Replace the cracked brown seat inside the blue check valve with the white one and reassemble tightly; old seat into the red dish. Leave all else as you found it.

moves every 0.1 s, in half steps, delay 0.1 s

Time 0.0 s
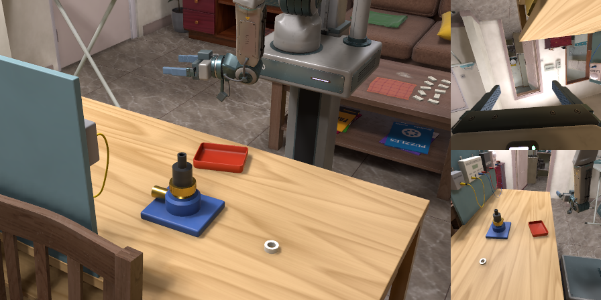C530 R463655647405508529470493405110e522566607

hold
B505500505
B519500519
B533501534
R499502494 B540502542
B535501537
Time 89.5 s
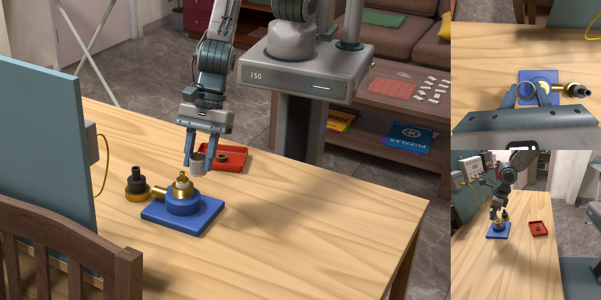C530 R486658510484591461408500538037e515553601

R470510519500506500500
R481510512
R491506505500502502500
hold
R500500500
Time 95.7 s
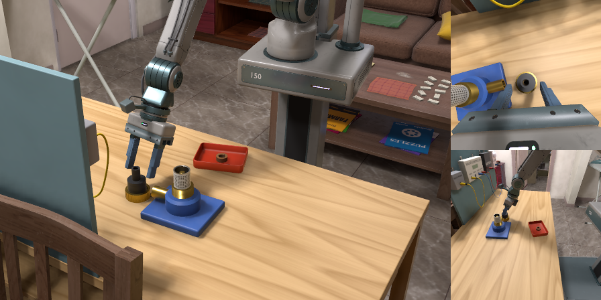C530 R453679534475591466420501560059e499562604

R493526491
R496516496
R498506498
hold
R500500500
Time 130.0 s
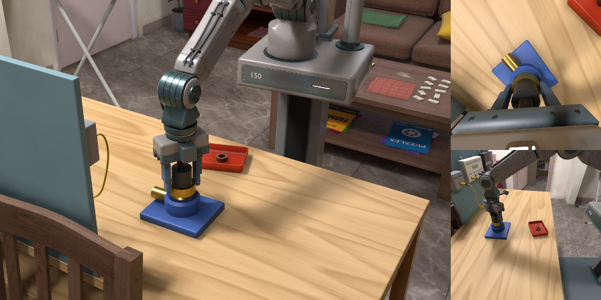C530 R479674514500600500588500548058e518578584

hold
R498500500500506502512
hold
R498500500
R500500500500504500500
R500496500
R500492500
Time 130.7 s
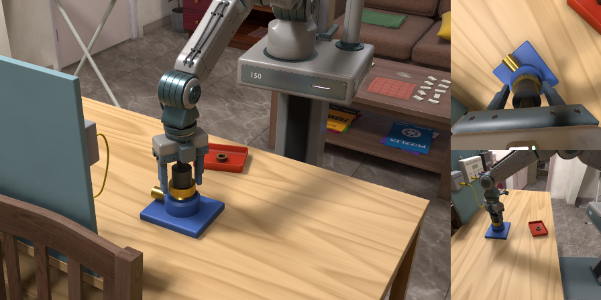C530 R479674514500600500589500546070e518578584

R500482500
R500472500
R500462500
R500452500
R500446500
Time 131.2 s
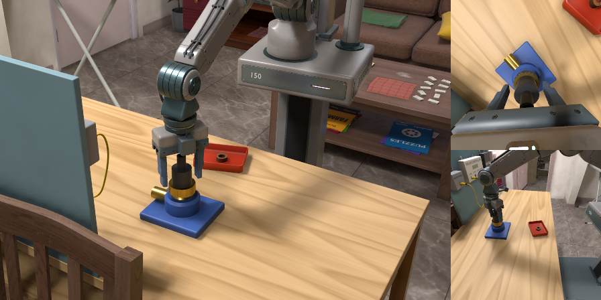C530 R479669514500600500589500545070e519575585

R500440500
R502444502500498500500
R504450504498494502500
R505460511496488504503
R505466513492480503500
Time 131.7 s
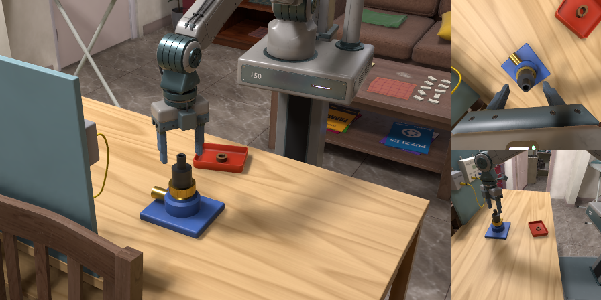C530 R479654515499600499588501547070e521567588

R507474515489476505500
R508482519487472509500
R512486523487468511503
R512486525487466511500
R510488523489466511500
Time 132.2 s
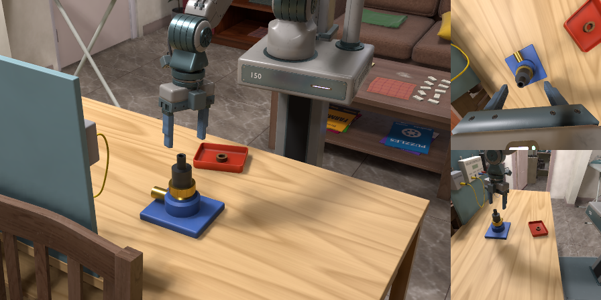C530 R482648519494599488574512566076e524553596

R510488521489468513500
R510490519489472511504
R508490517491478509500
R505494513495484508500
R503496508497488506500
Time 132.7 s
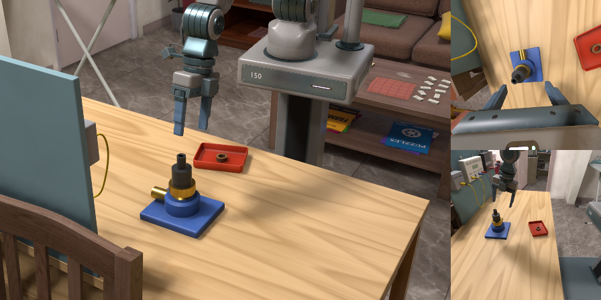C530 R484645525488596475552527581080e526543606

hold
R500498502500498502500
hold
R500500500500500500500
hold
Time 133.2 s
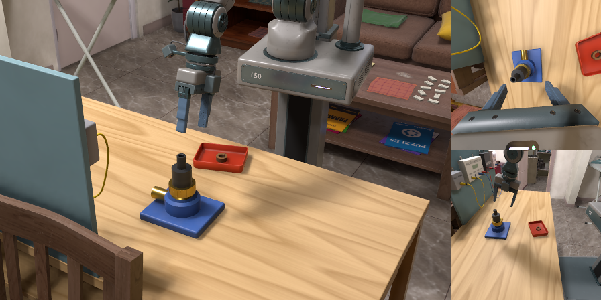C530 R485644526487596474546530584080e526541608

hold
hold
hold
hold
hold
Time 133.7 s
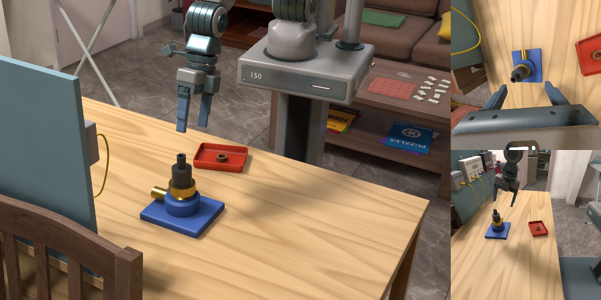C530 R485644526487596473546530584080e526541608

hold
hold
hold
hold
hold
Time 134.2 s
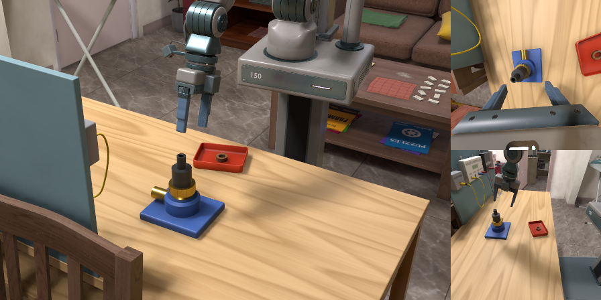C530 R485644526487596474546530584080e526541608

done
